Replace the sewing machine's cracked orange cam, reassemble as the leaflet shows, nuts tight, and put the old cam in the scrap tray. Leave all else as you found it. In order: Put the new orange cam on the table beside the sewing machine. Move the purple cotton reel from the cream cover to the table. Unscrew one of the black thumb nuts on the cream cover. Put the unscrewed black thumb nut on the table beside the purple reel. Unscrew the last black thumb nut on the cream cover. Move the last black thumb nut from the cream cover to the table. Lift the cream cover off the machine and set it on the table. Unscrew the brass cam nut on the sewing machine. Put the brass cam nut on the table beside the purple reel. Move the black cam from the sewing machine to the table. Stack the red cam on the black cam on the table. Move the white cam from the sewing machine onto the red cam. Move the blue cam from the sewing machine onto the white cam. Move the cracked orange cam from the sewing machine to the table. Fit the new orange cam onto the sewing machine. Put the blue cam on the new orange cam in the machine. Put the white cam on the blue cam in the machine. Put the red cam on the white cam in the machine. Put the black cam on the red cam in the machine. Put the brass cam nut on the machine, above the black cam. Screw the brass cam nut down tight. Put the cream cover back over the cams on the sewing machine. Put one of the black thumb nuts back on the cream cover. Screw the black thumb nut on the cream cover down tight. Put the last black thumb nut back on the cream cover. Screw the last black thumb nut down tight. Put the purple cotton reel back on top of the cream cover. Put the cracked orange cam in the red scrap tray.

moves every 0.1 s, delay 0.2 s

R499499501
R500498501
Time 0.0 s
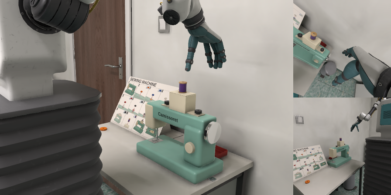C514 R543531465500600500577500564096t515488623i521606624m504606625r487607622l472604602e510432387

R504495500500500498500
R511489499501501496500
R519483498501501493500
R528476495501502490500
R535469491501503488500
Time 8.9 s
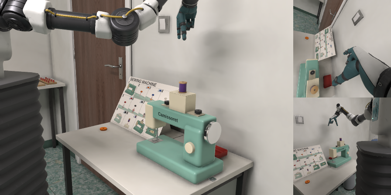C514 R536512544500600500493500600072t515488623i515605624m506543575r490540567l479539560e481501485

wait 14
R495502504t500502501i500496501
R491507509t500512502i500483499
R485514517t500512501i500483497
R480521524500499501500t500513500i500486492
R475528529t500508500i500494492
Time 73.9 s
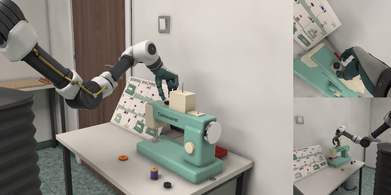C514 R522576536518597484567500574040t514519624i524574626m507575626r490540566l479539559e447557472

R499502499
hold
hold
hold
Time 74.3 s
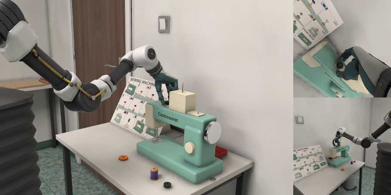C514 R522577536518597484567500574040t514519624i524574626m507575626r490540566l479539559e447558471

Rt501505500i500494500m500494500
hold
Rt500505500i500493500m500494500
Rt500505500i500493500m500494500
Rt500504500i500493500m500494500
Rt500505500i500493500m500494500
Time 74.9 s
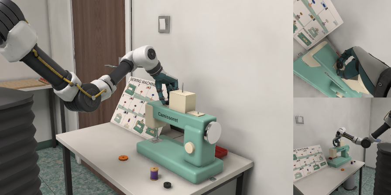C514 R522577536518597484567500574029t515524625i524567626m507568626r490540566l479539559e447558471

Rt500505500i500498499m500494500
Rt501511497i499492497m499495497r500500499l500500499
Rt502522492i498487495m499490494r500500497l501500498
Rt502524491m499489494l501500497
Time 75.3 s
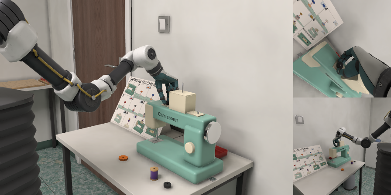C514 R522577536518597484567500574021t515527625i524563626m506563626r490540566l479539559e447558471

Rt502521493m500490496r500500497
Rt503521493i497487496m500489496r500500497l501500497
Rr500500497
Rr500500497l500501498
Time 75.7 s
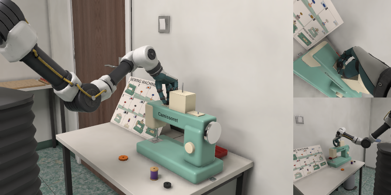C514 R522577536518597484567500574019t515528624i525563625m506563625r490540562l479539556e447558471

Rr500500497l500500498
hold
R498497500500497500500r500501498l500501498
R498497499500492500500
R498498499500485500500
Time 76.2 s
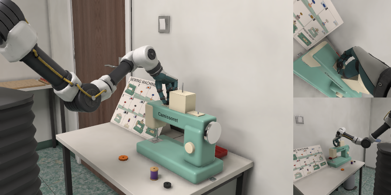C514 R522577536518597484566500575019t515528624i524563626m506563625r491540558l479539553e447558471

R498498499500479500500r499501499l500501499
R498498498500475500500
R498498498500472500500
R498498498500473500500t500523492i498486495r500501499l500501499
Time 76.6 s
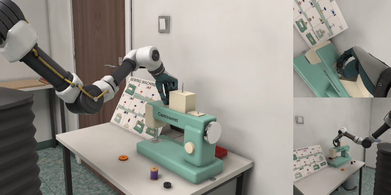C514 R522577535522597490543500590019t517528624i524563626m506562625r490541557l478541552e451559466

R498498498500476500500t500526491i497484495m499488495
R498498498500482500500t501528489i497483494m499487494r500501499
R499498499500488500500t501530488i497482493m499486493
hold
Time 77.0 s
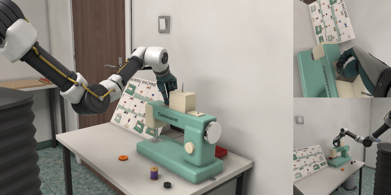C514 R522577535525597497510500599019t516529624i524563626m505562625r490542556l478542551e457557461

Rt500522492i497486495m500490495
Rt500521493i497487496m501491496
R499497499r500501500
hold
hold
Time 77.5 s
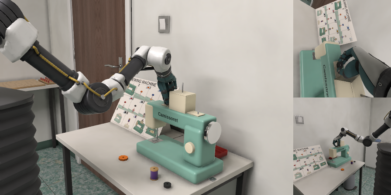C514 R522577535524597499506500600019t515528624i524562626m506562625r490543556l478542551e458556460

Rt500511497i498493498m500495498
Rt500499500i499500500m499500500r500499500
Rt500498500i500502500m500502500
Rt500496500i500504500m500504500
Rt500490500i500512499m500510499r500499502l500499501
Rt500487500i500518498m500516499l501498505
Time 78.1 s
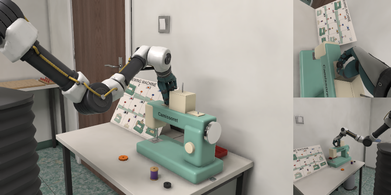C514 R522577535524597499506500600023t515526624i525565626m506565626r490542556l478542551e458556460

Rt500490500i499513499m500512500r500499506l500499504
Rt500495500i499505500r500499504l501498504
Rl500499504
Rr500500502l501499504
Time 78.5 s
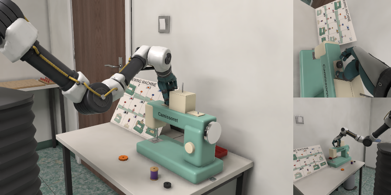C514 R522577535525597498506500600051t515514624i524581625m506580625r490541560l478540555e458556460

Ri500499500r500500502
Rm500499500
Rt500501500r500500502l500500501
Rr500500502
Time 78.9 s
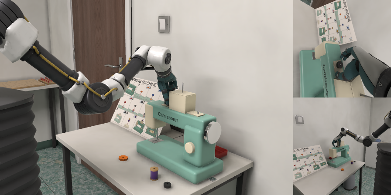C514 R522577535524597498506500600051t515514624i524580625m506579625r490541564l479539559e458556460

R496499504
R492500510r500500502
R493500513
R498499511
R505498506
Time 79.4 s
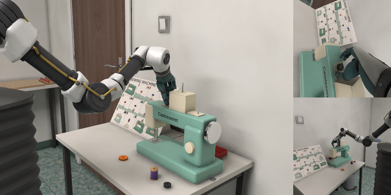C514 R520578539524597499506500600050t515514624i524580625m506579625r490541566l479539559e456556464

R508498504t499502500
R510498504
R509498506t496507500
R507498510t496509500
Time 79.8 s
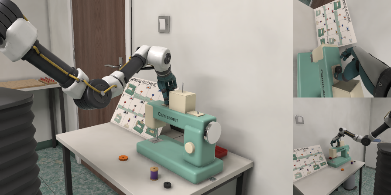C514 R523578540524597498506501600056t518508624i524580625m506579625r490541566l479539559e457553466

R503498513501499500500t497511500
R498497514t500512500
R492497512t503511500
R488498509t506509500
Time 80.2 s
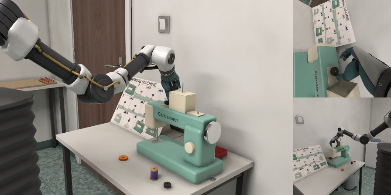C514 R526578544524597499505500600052t509512624i524580625m506579625r490541566l479539559e458550471

R486499504t507506500
R486500499t507502500
R488499494t505497500
R491498491t503495500
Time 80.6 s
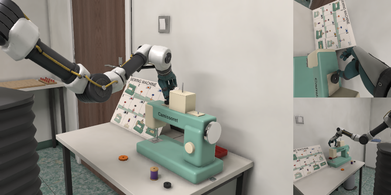C514 R522578547524597499505500600041t515523624i524580625m506579625r490541566l479539559e455551472

R494499488t502492500
R499499488t501489501
R504499487t499486501
R509499489t496485502
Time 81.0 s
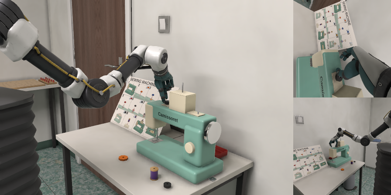C514 R519577543524597499505499600041t522523623i524580625m506579625r490541566l479539559e454555468

R512499493t492486501
R514499498t489489501
R513499504t487496500
R508497509t491502500
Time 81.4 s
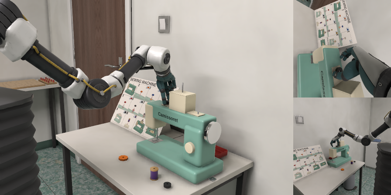C514 R523578541524597499506500600058t519506625i524580625m506579625r490541566l479539559e457553466

R502497511t496505500
R497497511t499507500
R493497510t502508500
R490497509t505509500
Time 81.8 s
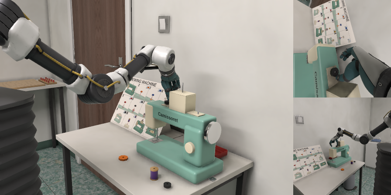C514 R526578544524597499505500600058t508506624i524580625m506579625r490541566l479539559e458550470

R486498506t508509500
R484499501t511508500
R484500495t513504501
R487500491t515498501
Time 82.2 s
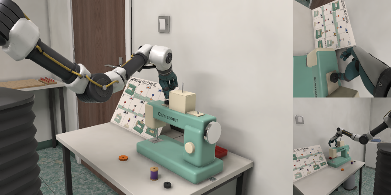C514 R523577547525597499504500600044t505520623i524580625m506579625r490541566l479539559e455551472

R493500487t510493501
R500499486t505492501
R505499488t500493501
R508499491t496493501
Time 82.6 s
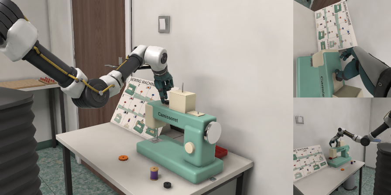C514 R519578543524597499505500600045t523519624i524580625m506579625r490541566l479539559e455555467

R510499494t492493501
R512499498t490494500
R513499503t489497500
R510498509t487503500
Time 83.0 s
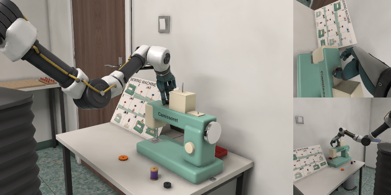C514 R523578541524597498506500600056t524508625i524580625m506579625r490541566l479539559e457553466

R504498513t489508500
R497497514t493510500
R492497512t499510500
R489496509t503508500
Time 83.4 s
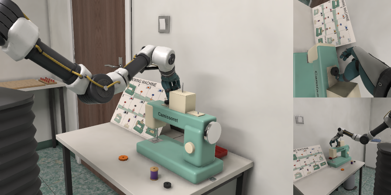C514 R526578544524597499505500600055t508509624i524580625m506579625r490541566l479539559e458550470

R486497505t507508500
R485498500t509505500
R486500495t511501501
R489500491t511496501
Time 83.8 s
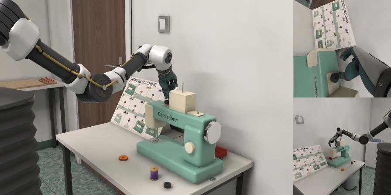C514 R522577547525597499505500600041t508523623i524580625m506579625r490541566l479539559e455551471

R493501488t510492501
R498501487t507489501
R504500487t503486501
R508499489t498487501
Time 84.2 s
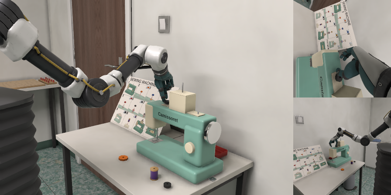C514 R519577544524597499505500600042t521523623i524580625m506579625r490541566l479539559e455555468

R511499493t494488501
R510499496t491490501
R506498499t489496500
Rt490502500
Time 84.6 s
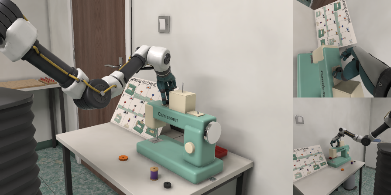C514 R523578540524597499506500600057t522507624i524580625m506579625r490541566l479539559e457554466

Rt493504500
Rt496505500
Rt498506500
Rt500507500
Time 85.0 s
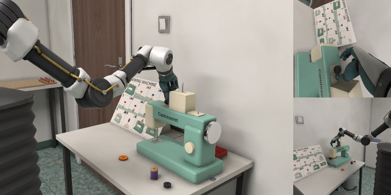C514 R524578541524597499505500600056t511508624i524580625m506579625r490541566l479539559e457553466

Rt501508500
Rt502508500
R500498502t503509500
R504498505t504509500
R505498509t503510499
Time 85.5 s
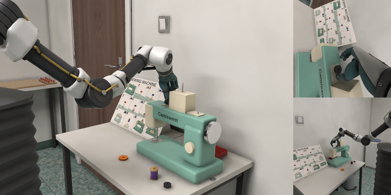C514 R524578540524597499505500600055t512510624i524580625m506579625r490541566l479539559e457553466

R503498513t503511499
R498497514t504512499
R492498513t505511500
R488498510t508509500
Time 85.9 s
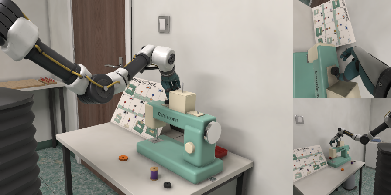C514 R526578544524597499505500600051t510514624i524580625m506579625r490541566l479539559e458550470

R485499505
R485500499t508499500
R488499494t504496501
R492498491t500493501
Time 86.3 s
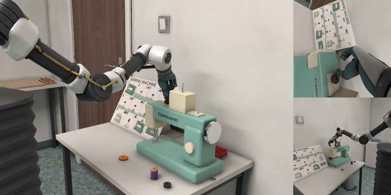C514 R521578547524597499505500600041t518524624i524580625m506579625r490541566l479539559e455551472

R495499489t497493501
R499499488t495491500
R504499488t494489500
R509499489t492487500
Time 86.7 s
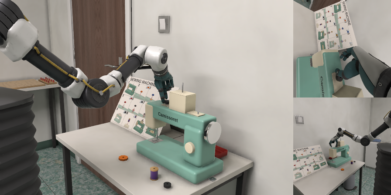C514 R519577544524597499505499600042t521522624i524580625m506579625r490541566l479539559e454555468

R512499492t490487500
R515498496t487489500
R514498502t485495500
R509497509t490502500
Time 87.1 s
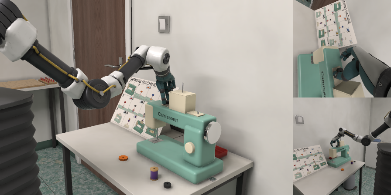C514 R524578541524597499506500600058t514506624i524580625m506579625r490541566l479539559e457554466

R502498512t499505500
R497497512t505507500
R494497510t507507500
R490497508t509508501
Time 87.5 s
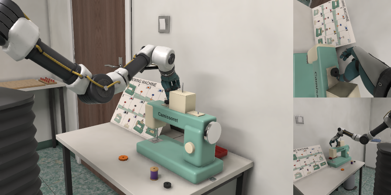C514 R526578544524597498505500600057t507508624i524580625m506579625r490541566l479539559e458550470

R486498506t511508501
R483499502t513507501
R483500496t514503501
R487500490t514497501
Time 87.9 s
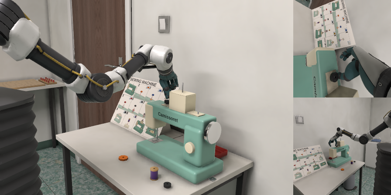C514 R523577547525597499504500600044t508520623i524580625m506579625r490541566l479539559e456551472

R494500487t507494500
R500498487t501494500
R504499489t496495500
R507498492t493495500
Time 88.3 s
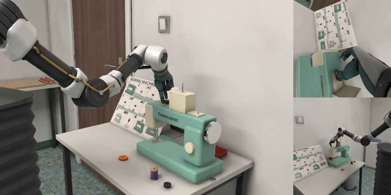C514 R519577543524597499505500600047t523518624i524580625m506579625r490541566l479539559e455555468

R509498494t490495501
R512498497t488495501
R513499503t486499500
R510498509t486504499
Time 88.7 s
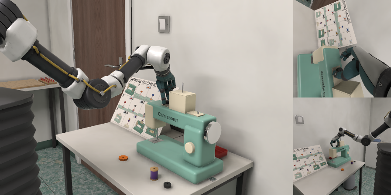C514 R523577541524597498506500600056t522508625i524580625m506579625r490541566l479539559e457554466

R504497513t491508499
R498497513t496507499
R493497511t501507500
R490497508t504506500
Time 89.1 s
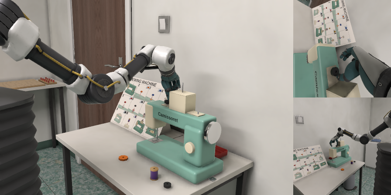C514 R526578545524597499505500600053t506511624i524580625m506579625r490541566l479539559e458550470

R487498504t507504501
R486499500t509503501
R486500495t511499501
R489500491t511495501
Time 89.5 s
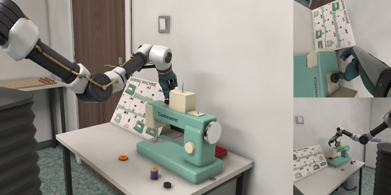C514 R522577547525597499505500600043t507521623i524580625m506579625r490541566l479539559e456551472

R493501487t510491501
R499500486t507489501
R504500486t502487501
R508499489t498489501
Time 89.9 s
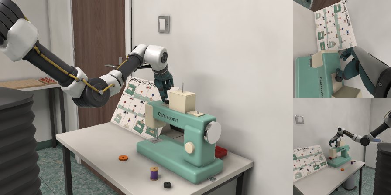C514 R519577544524597499505500600044t522520624i524580625m506579625r490541566l479539559e455554468

R511499493t494490501
R513498497t491493501
R512498502t490498500
R508498507t489503500
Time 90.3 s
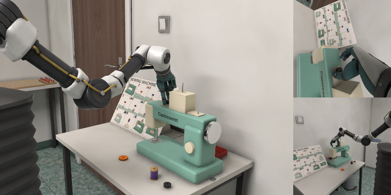C514 R523577541524597499505500600058t522506625i524580625m506579625r490541566l479539559e457553466

R503498511t494506499
R498497512t497507500
R493497511t501508500
R490498508t504507500
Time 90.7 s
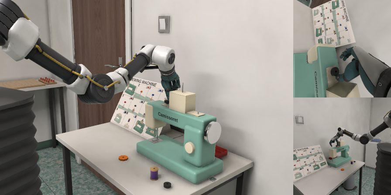C514 R526577545524597499505500600055t508509624i524580625m506579625r490541566l479539559e458550471

R487498504t507507500
R486499500t509504500
R486500495t510500501
R489500490t508497501
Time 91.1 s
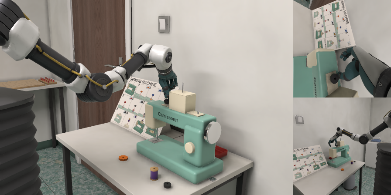C514 R522577547524597499504500600045t511520623i524580625m506579625r490541566l479539559e456551472

R494500487t505495501
R498499488t501493501
Rt498494500
Rt495494500
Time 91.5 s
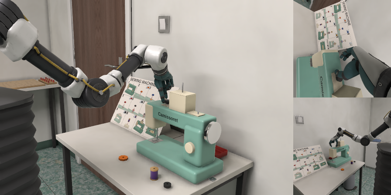C514 R519577544524597499505500600047t522518624i524580625m506579625r490541566l479539559e454555468

Rt494496500
Rt493498500
R500498499t493501500
Rt493502500
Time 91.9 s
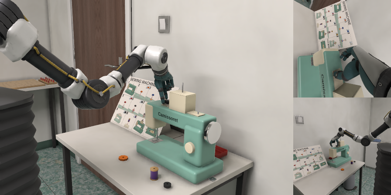C514 R519577543524597499505500600054t519510625i524580625m506579625r490541566l479539559e455555468

R502498497t492504500
R505498494
R509498493t491506499
R512498495t491508499
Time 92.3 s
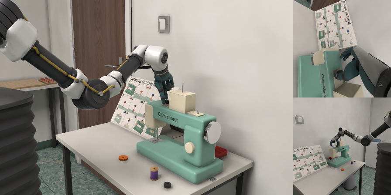C514 R520577542524597499506500600056t518509625i524580625m506579625r490541566l479539559e455555467

R509497495t493510499
R500497493t498510499
R495497489t501508499
R494497486t503505500
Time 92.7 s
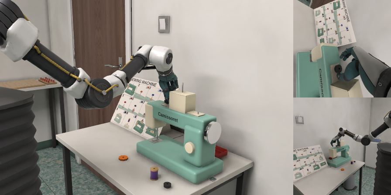C514 R524577539524597499505500600050t509515624i524580625m506579625r490541566l479539559e458554465

R496498489t504501500
Rt505496501
R499498499
Rt502496501
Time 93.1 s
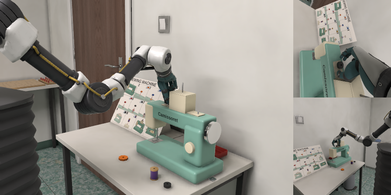C514 R522577535524597499505500600046t513518624i524580625m506579625r490541566l479539559e458556460

hold
hold
Rt500502500i500499500m500499500
Rt500505500i500495500m500495500
Rt500505500
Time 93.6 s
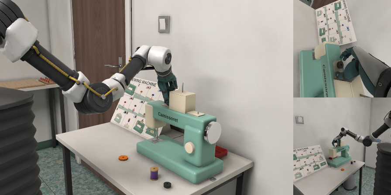C514 R522577535524597499505500600050t515514625i524579625m506579625r490541566l479539559e458556460

Rt500505500i500495500m500495500
Rt500505500i500495500m500495500
Rt500505500i500495500m500495500
Rt500505500i500495500m500495500
